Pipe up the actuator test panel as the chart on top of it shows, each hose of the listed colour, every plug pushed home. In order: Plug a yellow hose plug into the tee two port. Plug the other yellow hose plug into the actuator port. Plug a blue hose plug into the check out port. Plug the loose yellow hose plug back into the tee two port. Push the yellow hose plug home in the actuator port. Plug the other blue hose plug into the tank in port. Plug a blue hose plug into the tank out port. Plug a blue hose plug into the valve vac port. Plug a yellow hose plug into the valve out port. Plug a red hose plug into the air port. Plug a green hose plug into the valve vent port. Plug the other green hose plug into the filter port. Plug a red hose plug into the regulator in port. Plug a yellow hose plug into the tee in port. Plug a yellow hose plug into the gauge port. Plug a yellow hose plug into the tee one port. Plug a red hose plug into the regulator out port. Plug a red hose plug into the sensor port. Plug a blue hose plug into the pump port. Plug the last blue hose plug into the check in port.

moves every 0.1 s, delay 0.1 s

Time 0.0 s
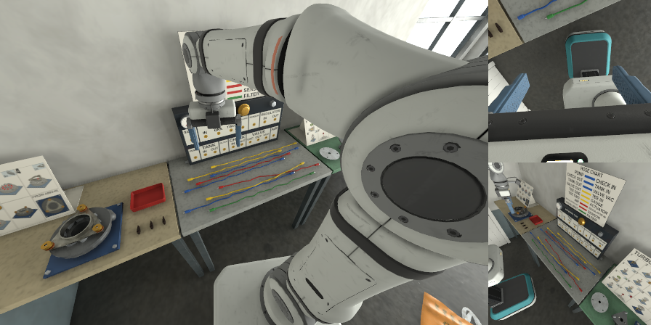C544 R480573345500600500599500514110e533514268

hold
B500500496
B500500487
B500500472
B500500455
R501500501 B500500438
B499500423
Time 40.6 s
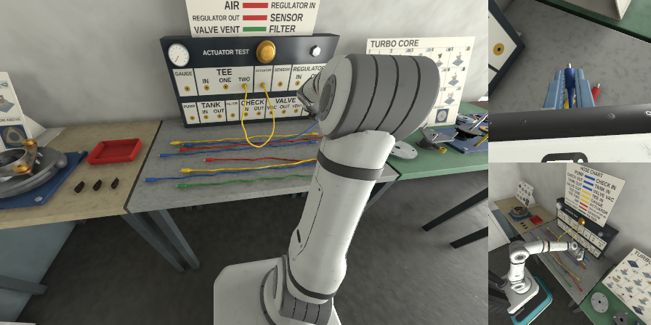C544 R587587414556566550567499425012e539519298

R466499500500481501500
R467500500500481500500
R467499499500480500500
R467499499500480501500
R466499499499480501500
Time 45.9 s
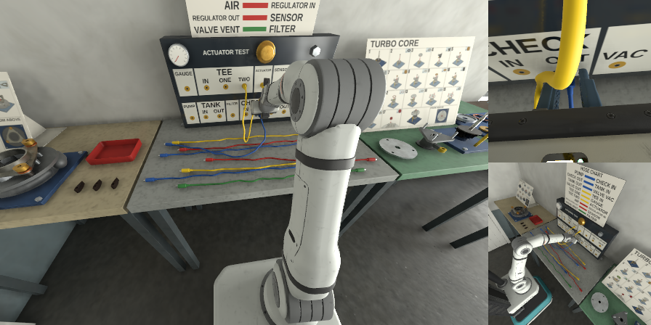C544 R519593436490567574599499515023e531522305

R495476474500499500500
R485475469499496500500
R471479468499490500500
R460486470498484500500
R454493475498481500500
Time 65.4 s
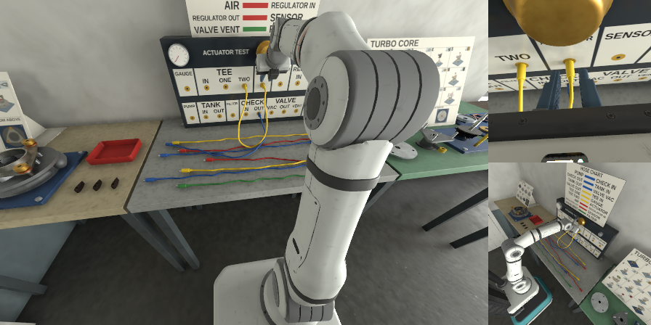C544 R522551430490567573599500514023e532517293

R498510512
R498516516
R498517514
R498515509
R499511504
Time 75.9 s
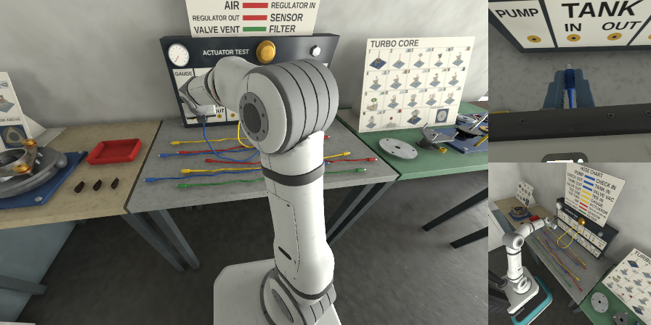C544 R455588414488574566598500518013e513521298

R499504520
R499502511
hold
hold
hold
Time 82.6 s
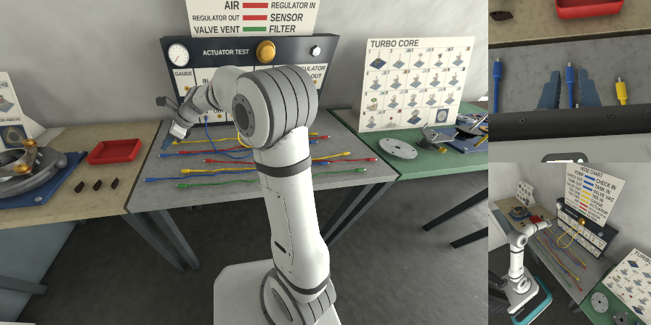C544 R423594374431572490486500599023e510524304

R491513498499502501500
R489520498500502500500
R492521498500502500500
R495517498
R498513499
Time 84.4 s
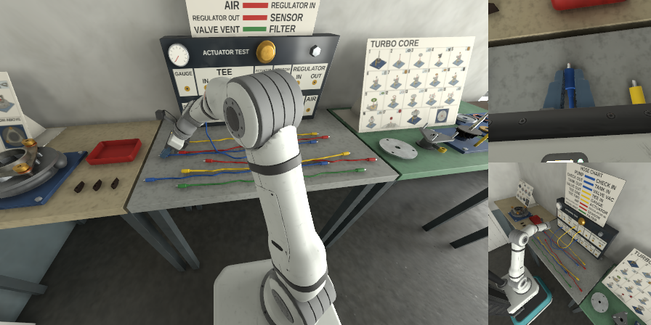C544 R418605373431572492489501599012e507526307

R507470504500505500500
R513470508500511500500
R519476512500515500500
R522483513500517499500
R523489514500518499500
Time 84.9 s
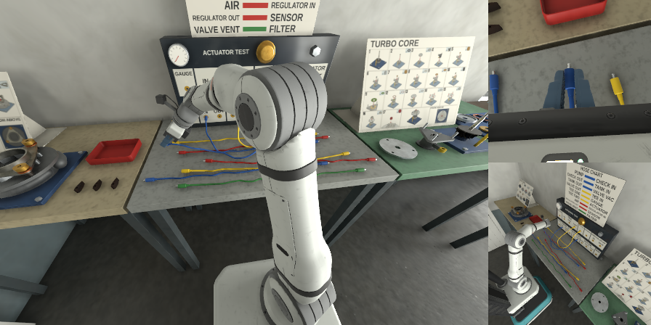C544 R423592376430572501503501600012e512522300

R524491514501519499500
R524493514501519499500
R524494515500518499500
R525496515500518500500
R525498515500519500500
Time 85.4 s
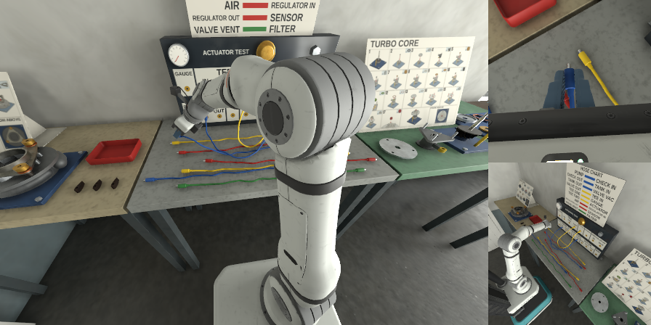C544 R437587385436572526539501592012e520518291

R525497515500519499500
R525498515500518499500
R525499516500518499500
R525500516500519499500
R524500517500519499500
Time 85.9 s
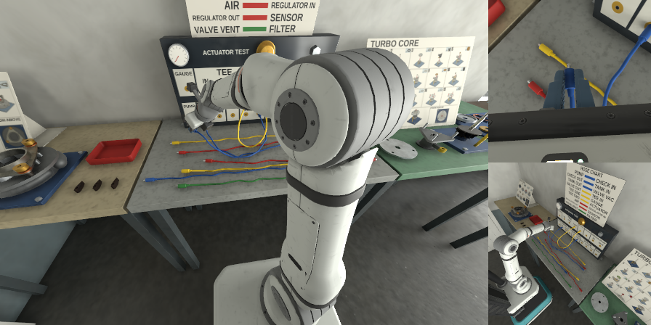C544 R449586392447573544565501576012e522517287

R524499516500519500500
R523500517499518500500
R522500519499518499500
R521501521500519499500
R520501521500519500500
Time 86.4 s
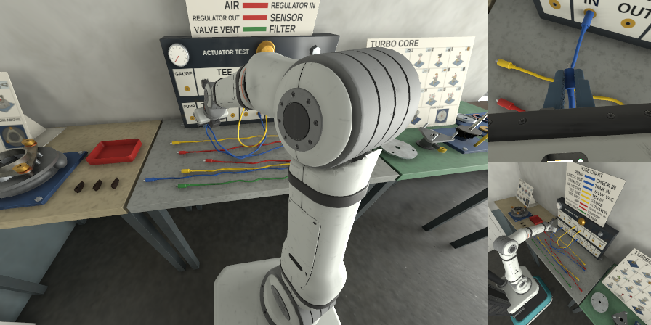C544 R462587401466574558586501550012e523517288

R518502522500519500500
R516503525500518500500
R512504529500515499500
R509505532500512500500
R504506528500507500500
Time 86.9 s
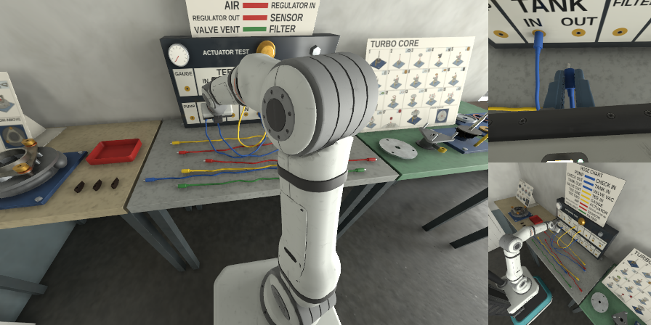C544 R470588414486574566598500520012e519519295

R500505520
R499502510
hold
hold
hold
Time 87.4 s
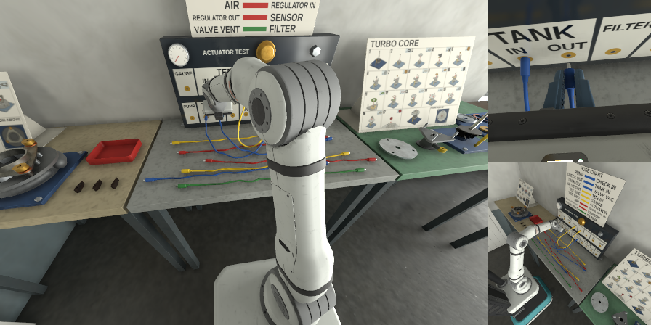C544 R471590423490574566599500514012e516522303

R499504502502500500500
R499508504503500500500
R499508504
R499504504502500501500
R499501506
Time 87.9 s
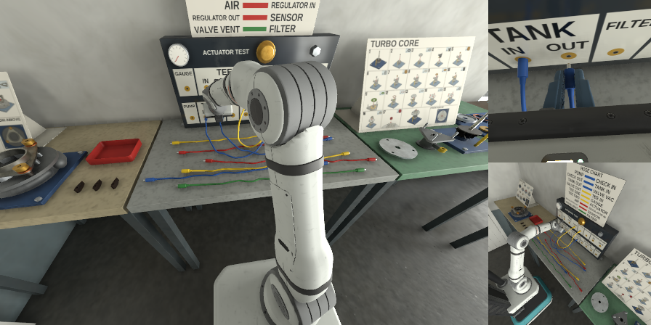C544 R471593425490572569599500514012e516523304

R499501507
R499501508
R499501507
R499500508
R498501509
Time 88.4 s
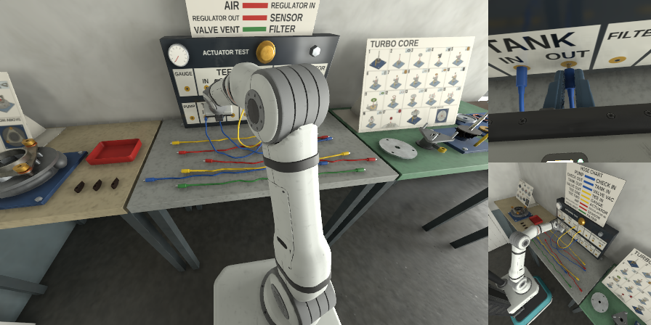C544 R471593428490572569599501514012e515524307

R498501511
R498501512
hold
R498501507
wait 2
R499501503
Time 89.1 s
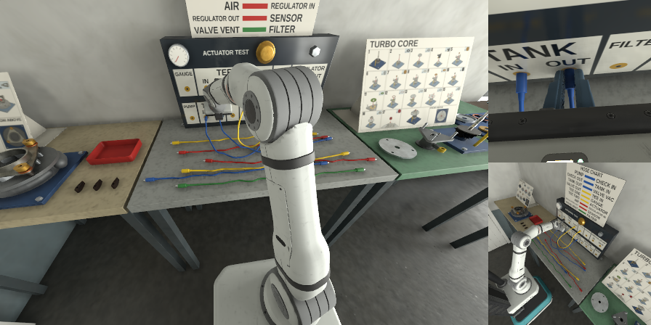C544 R470593430490572568599500514012e514525309

R500500499
R500500498
hold
hold
R500500498500499500511
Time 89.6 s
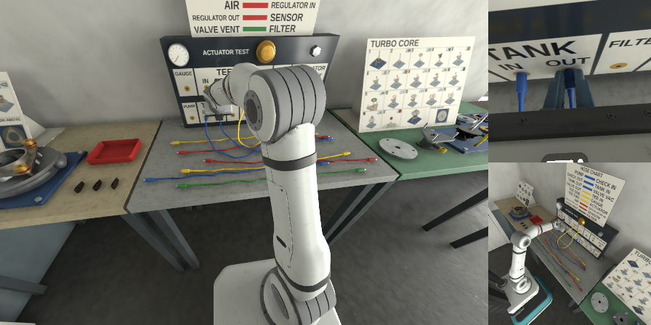C544 R470593430490571569599501514012e514524308

hold
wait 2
R500500500
hold
hold
R501493492
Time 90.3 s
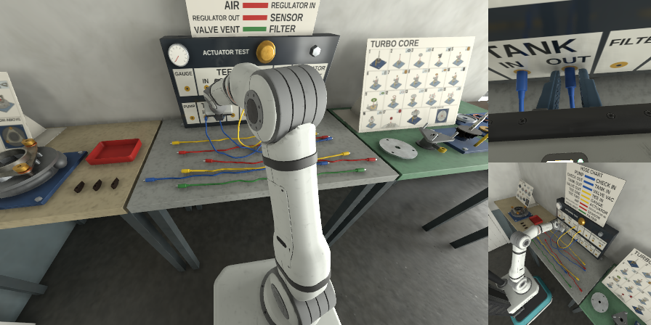C544 R470593429489571569599501515023e515524308

R503485482500501499500
R505476470500502499500
R505475462500503500500
R506475455500507500500
R508476451500511500500
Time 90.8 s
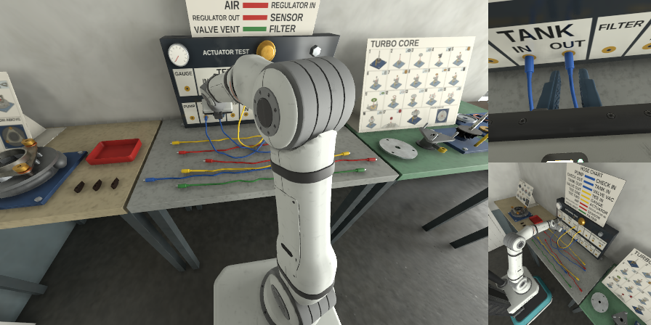C544 R472585418491571570599500512023e518519297

R510478450500514500500
R514481450500516500500
R527486457500518499500
R541490466501518499500
R552495479501518500500
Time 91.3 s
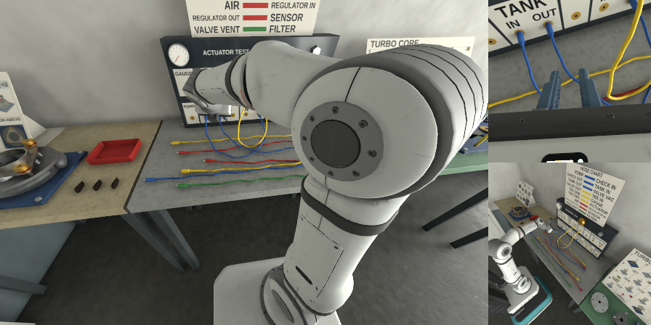C544 R480574393509571570599500487023e527515277

R557499490500519500500
R559503499500519499500
R559505505500518499500
R559506507500518499500
R559506509500518499500
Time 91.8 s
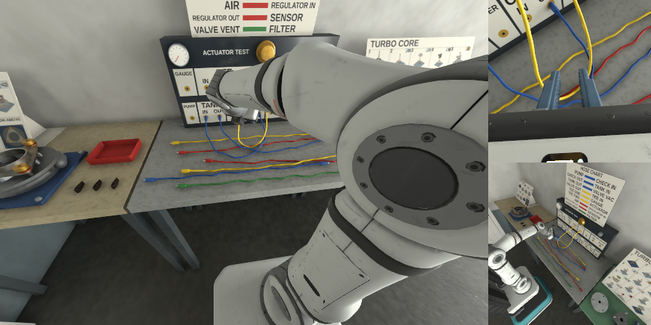C544 R509574388531570565590500456023e532514269

R558506509501518499500
R558506509501519499500
R558506509501519499500
R558507509500518499500
R558507508500518499500
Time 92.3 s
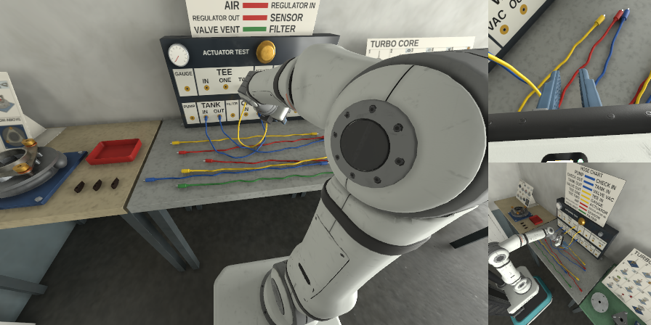C544 R539577392551569552571500430023e531514274

R558507509501518499500
R557507509501518499500
R557508509500517499500
R556512509500517499500
R555515509501516499500
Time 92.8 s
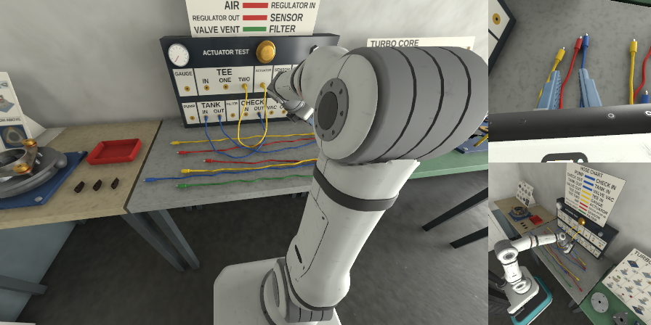C544 R569581396565568533546500411023e533516287

R548519508500512499500
R540522507500508499500
R528523505
R516521503
R507512501
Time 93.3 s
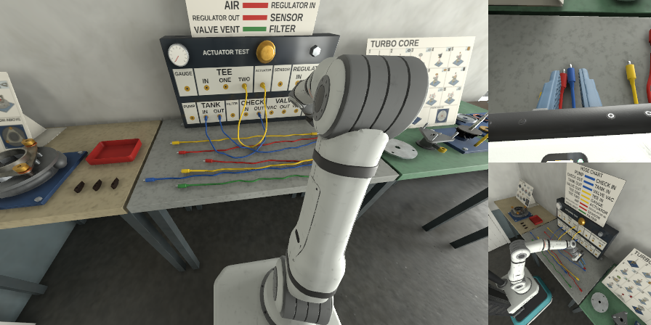C544 R592592400571567521528500404023e538520302

hold
hold
hold
R506505502500500500496
R511510503
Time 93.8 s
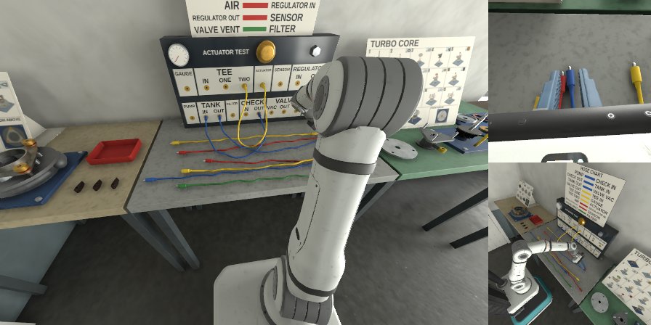C544 R594594401571567521528500404023e539521303

R514514504
R513515504500499500500
R509514503
R505510500
R503505495
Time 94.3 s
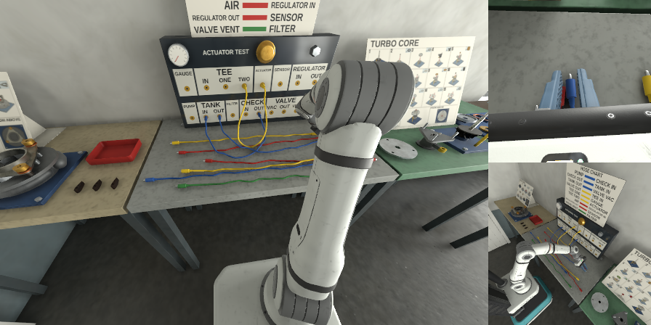C544 R600602403571567521529500404019e541523307

R503503491
R499502492
R495504495
R493507497
R493507498
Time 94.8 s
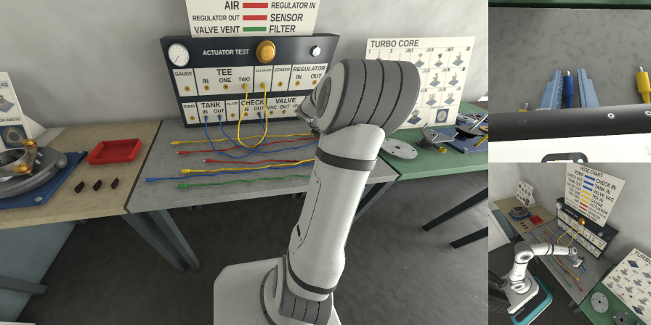C544 R599603400571567522529500404019e541522305

R496504499
hold
hold
R500500500500500500481
hold
hold
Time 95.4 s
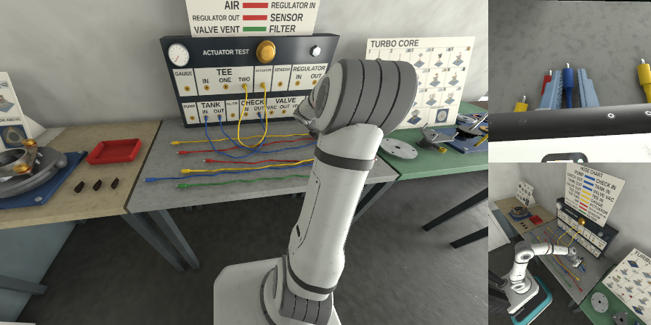C544 R598605399571567521529500404019e541522306

hold
hold
hold
R500489500
R499478500500499500500
R492470502500494500500
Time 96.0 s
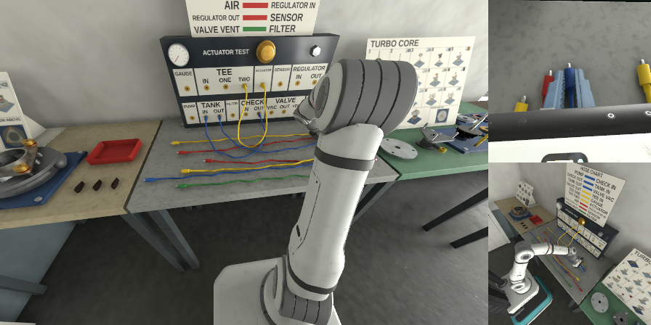C544 R598604399571567521529500404013e540522305

R484469505500489500500
R478474506500485500500
R475482507500483500500
R473488508500481500500
R471491509500481500500
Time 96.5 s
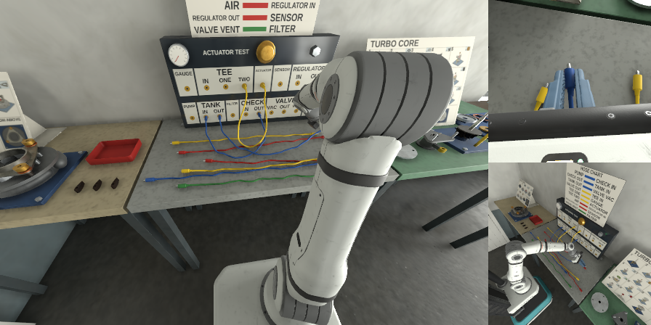C544 R589590402566567535548500412013e537518295

R471494508500481500500
R471495508500481500500
R471496508500481501500
R470497509500481501500
R470499509500481500500
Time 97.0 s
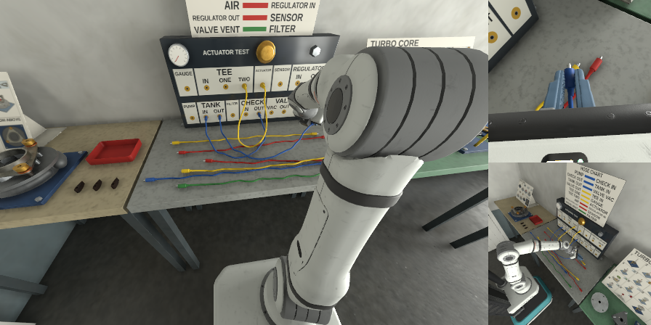C544 R574587406550567556575500434013e535516286

R470499509500481500500
R470500509499482501500
R471500510499482501500
R471499512500481501500
R472500513500481500500
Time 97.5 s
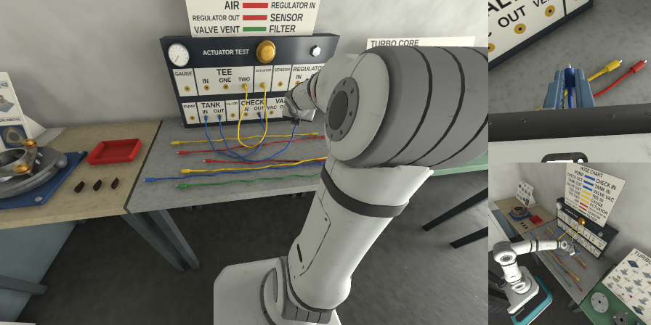C544 R558586411528567568593499462013e534515283

R472501514500481500500
R473502516500481500500
R476502518500481500500
R477503520500481500500
R479505525500484500500
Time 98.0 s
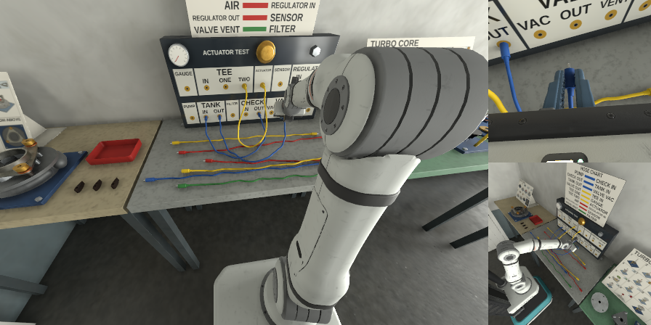C544 R543587420501568574600499499013e535517290

R482506529500488500500
R488506527
R494505520
R498502510501499500500
hold
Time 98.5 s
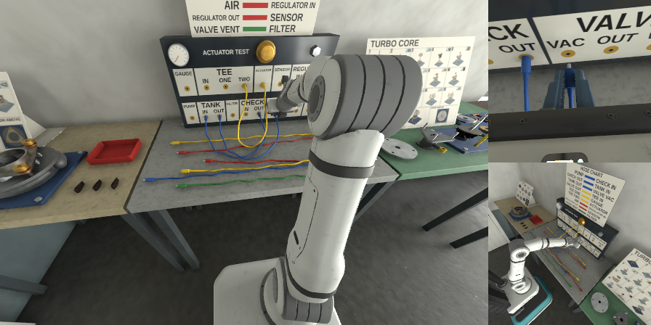C544 R536590432491568573599499513013e536520301

hold
hold
R500504502
R499507504
R499507505
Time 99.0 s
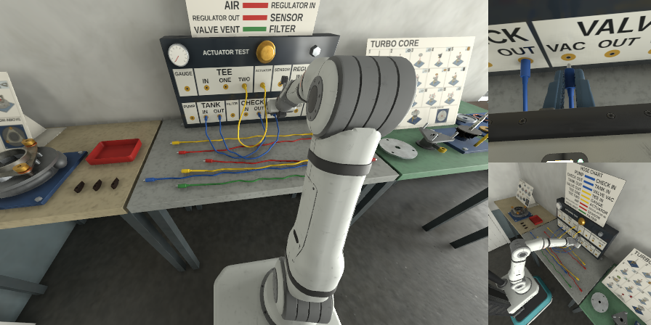C544 R536591433490567573599499514013e536521303

R499504504
R499501505
R499500507
R499500508
R499501507
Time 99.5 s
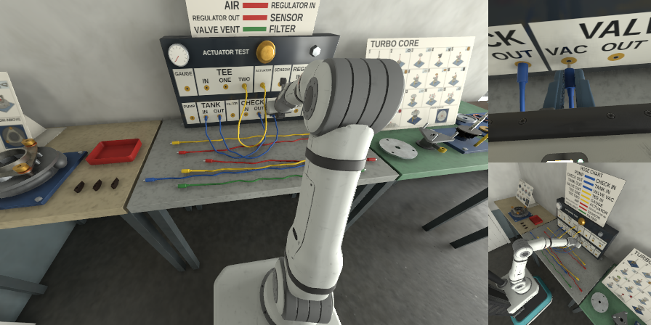C544 R535593436490567573599499514013e536521305

R499501508
R499501510
R498501512
R498502513
R498502511
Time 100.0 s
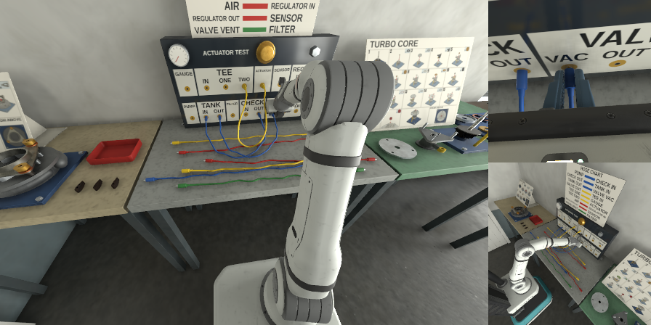C544 R535593439490568573599499514013e536523309

R499501509502500501500
hold
hold
R499501504
R500500499
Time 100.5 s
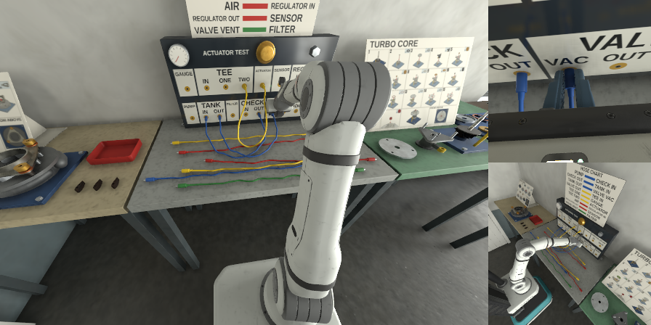C544 R535593440489568573599500514013e536523309

R500500498
hold
hold
R500500499500500500510
hold
hold
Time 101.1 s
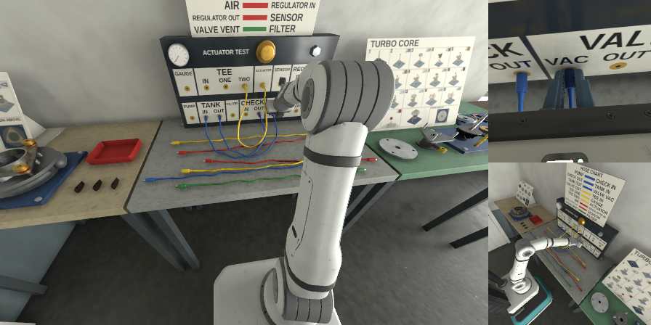C544 R535593439490567574599500514013e536523308

hold
hold
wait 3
R502492491
R504483483
R508473476499504500500
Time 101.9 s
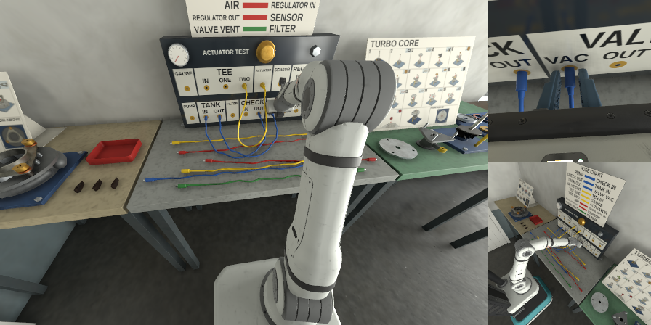C544 R535592437489567574599500514023e536522306

R512471475499509500500
R514473477499514500500
R516477482499518500500
R517480487499520500500
R518481488499520500500
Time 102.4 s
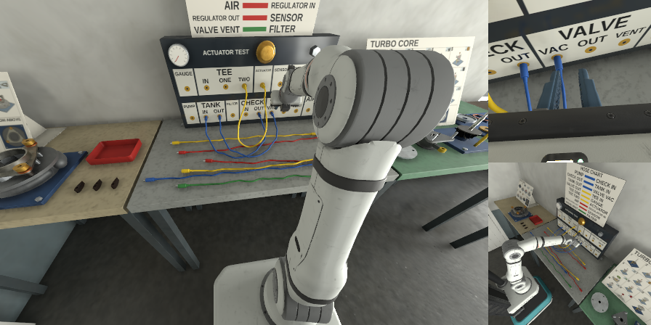C544 R541579426503568574600500496023e535517292

R520481488499520500500
R522482489499520500500
R522482490499520500500
R522483491500520500500
R523485491500520500500
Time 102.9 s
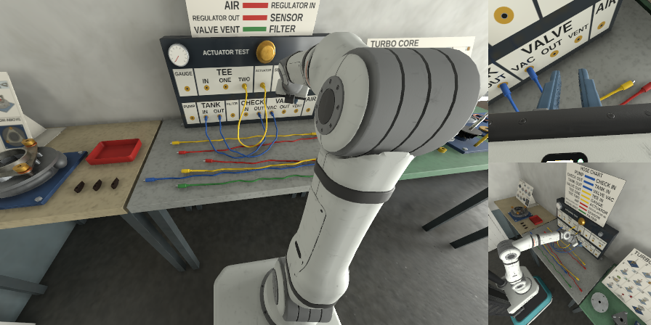C544 R552569420529569566592500460023e533516288

R524486491499520500500
R526489491499520500500
R526494491499520500500
R526503491499520500500
R524510493499520501500
